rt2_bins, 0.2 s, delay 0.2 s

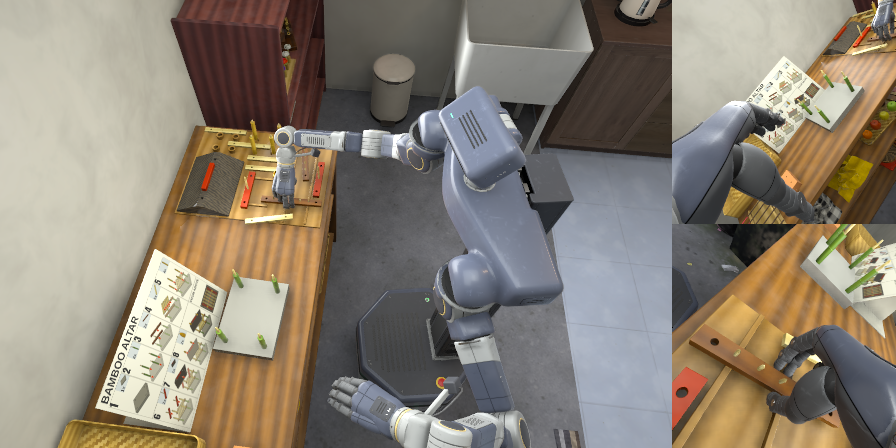R 489 -358 31, 0 0 -100, 16 99 0, 27, tips 15 26 125, 24 68 126, 7 68 126, -10 40 66, -21 39 60. L 313 408 395, 19 -15 -97, -77 60 -24, 96, tips 15 12 123, 21 -106 124, 4 -106 125, -13 -107 122, -28 -104 102. Base. Camera 379 590 1374, -3 -53 -85, -100 6 0

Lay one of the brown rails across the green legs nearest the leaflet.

0 128 128 128 128 128 128 239 128 128 128 128 129 128 128 126 128 128 128 128 128 128 128 128 128 128 128 128 128 0 128 128 128 128 128 128 128 128 128 128 128 128 128 128 128 128 128 128
